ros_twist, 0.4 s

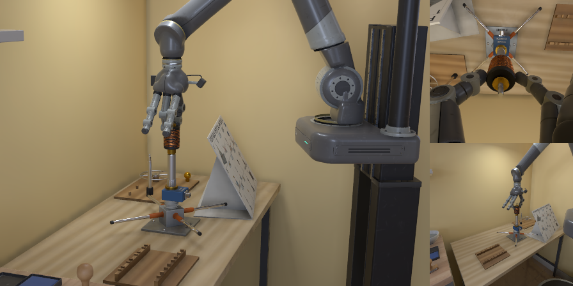R 532 -95 313, 0 0 -100, 37 93 0, 45, tips 0 -36 176, 30 121 160, 0 32 178, -30 125 157. Base. Camera 543 1617 656, -8 -97 -22, -100 8 2

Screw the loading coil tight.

twist: {linear: {x: 0.002, y: -0.001, z: 0.001}, angular: {x: 0.00, y: 0.00, z: -1.93}}
gripper: {position: 0.028}
thumb: {thumb_x: 0.000, thumb_y: 0.018, thumb_z: -0.006}
index: {index_x: 0.000, index_y: -0.030, index_z: 0.026}
middle: {middle_x: 0.000, middle_y: -0.026, middle_z: -0.007}
ring: {ring_x: 0.000, ring_y: -0.030, ring_z: 0.024}
cmd_vel: {linear: {x: 0.000, y: 0.000}, angular: {z: 0.000}}
